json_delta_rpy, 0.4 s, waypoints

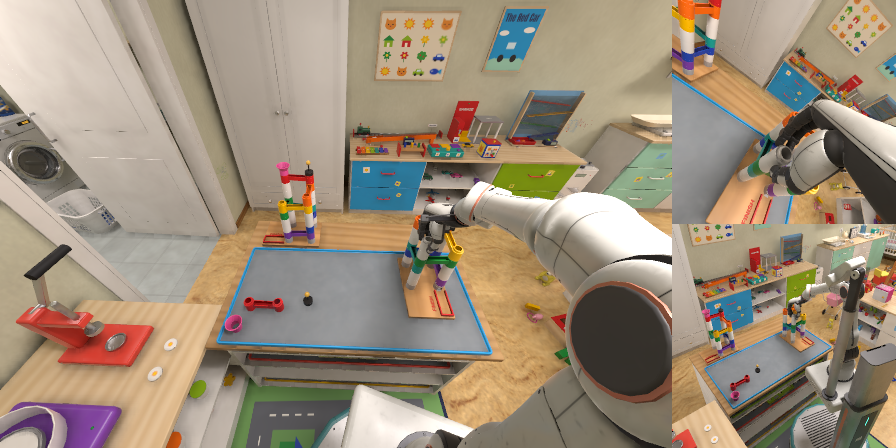R 619 64 1068, 0 -1 -100, 96 29 -1, 35, tips 21 37 176, 34 93 178, 9 93 177, -14 61 80, -31 60 72. Base. Camera 20 184 1633, 70 24 -68, 32 -95 0

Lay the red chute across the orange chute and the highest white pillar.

{"arm": {"position": {"x": -0.6, "y": 1.9, "z": 14.0}, "rotation": {"roll": 0.1, "pitch": 0.0, "yaw": -0.2}, "grip": 0.35, "thumb": {"thumb_x": 0.0, "thumb_y": -6.0, "thumb_z": 0.0}, "index": {"index_x": 0.0, "index_y": 8.5, "index_z": 0.0}, "middle": {"middle_x": 0.0, "middle_y": 8.5, "middle_z": -0.1}, "ring": {"ring_x": 0.1, "ring_y": -1.9, "ring_z": 7.2}, "little": {"little_x": 0.7, "little_y": -3.4, "little_z": 8.4}}, "base": {"forward": 0.3, "left": 0.2, "turn_left": 0.0}}
